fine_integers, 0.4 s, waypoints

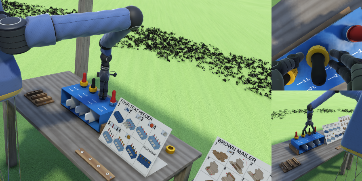R 779 -202 190, 0 0 -100, -73 -68 0, 65, tips 0 -44 177, 15 43 178, -15 43 178. Base. Camera -664 -1280 1093, 79 45 -43, 55 -83 14
77914,-20206,19021,28787,-12514,9,6474,0,-4446,17655,1517,4254,17799,-1517,4302,17803,0,0,0

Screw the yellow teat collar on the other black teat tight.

77647,-20272,18986,31426,145,21,6551,0,-4473,17658,1517,4286,17803,-1517,4356,17808,-1,-31,-8
